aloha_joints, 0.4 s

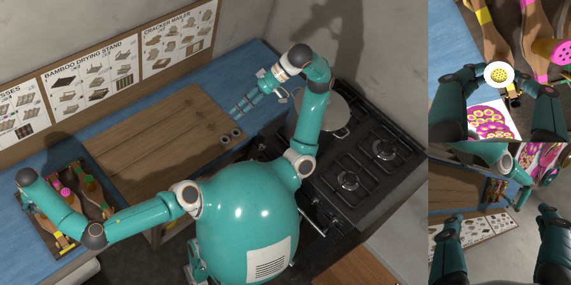R joints 168 53 -50 80 -37 92 154, 181 35 636, 0 67 -75, -64 57 51, 126, tips 0 -75 146, 12 74 147, -12 74 147. L joints 136 131 -113 78 -85 92 -122, 282 713 136, 2 2 -100, -9 -100 -2, 38, tips 0 28 145, 12 -28 145, -12 -26 145. Torso joints 401. Base. Camera -458 524 1600, 46 -31 -83, -37 -92 13
[2.381, 2.281, -1.977, 1.356, -1.483, 1.606, -2.131, 0.30, 0.000, 0.028, 0.145, 0.012, -0.028, 0.145, -0.012, -0.026, 0.145, 2.937, 0.926, -0.879, 1.397, -0.638, 1.611, 2.691, 1.00, 0.000, -0.075, 0.146, 0.012, 0.074, 0.147, -0.012, 0.074, 0.147, 0.401, 0.000, 0.000, 0.000]

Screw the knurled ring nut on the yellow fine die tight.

[2.409, 2.273, -2.021, 1.325, -1.469, 1.600, -2.844, 0.19, 0.000, 0.004, 0.136, 0.012, -0.008, 0.141, -0.012, -0.010, 0.141, 2.939, 0.919, -0.881, 1.390, -0.641, 1.613, 2.689, 1.00, 0.000, -0.075, 0.146, 0.012, 0.074, 0.147, -0.012, 0.074, 0.147, 0.400, 0.000, 0.000, -0.001]
